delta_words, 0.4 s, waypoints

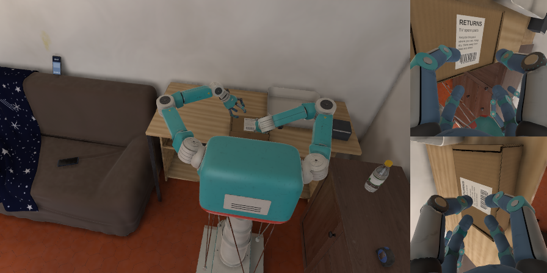R 335 991 1129, 10 69 71, -77 51 -39, 26, tips 0 -19 123, 20 0 123, 0 20 123, -20 0 123. L 227 974 1244, 69 72 3, 48 -50 72, 61, tips 0 37 123, 38 0 123, 0 -38 123, -37 0 123. Base. Camera 1155, 2 69 72, 100 -2 0

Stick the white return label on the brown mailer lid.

R right 0t500500500i500500500m500500500r500500500 L left 9 up 7 away 2 tipaway 0 close 1t500500499i499500500m500500500r500500500 B500500500
